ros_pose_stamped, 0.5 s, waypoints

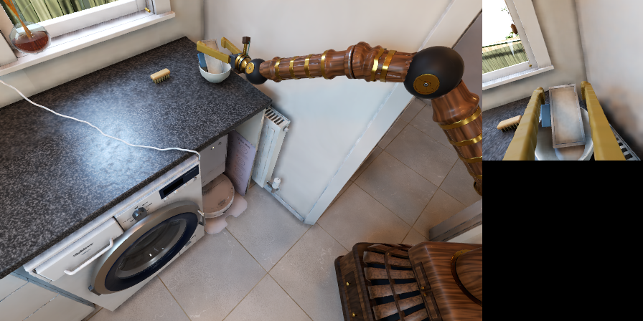R 1091 -868 1029, 60 -78 -18, -80 -58 -12, 104. Camera 1001 256 1712, -6 -59 -81, -100 -2 9
pose: {position: {x: 1.0909, y: -0.8683, z: 1.0288}, orientation: {x: 0.666, y: -0.382, z: 0.590, w: 0.248}}
gripper: {position: 0.1037}

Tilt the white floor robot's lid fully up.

pose: {position: {x: 1.0799, y: -0.7603, z: 1.0538}, orientation: {x: 0.718, y: -0.369, z: 0.566, w: 0.166}}
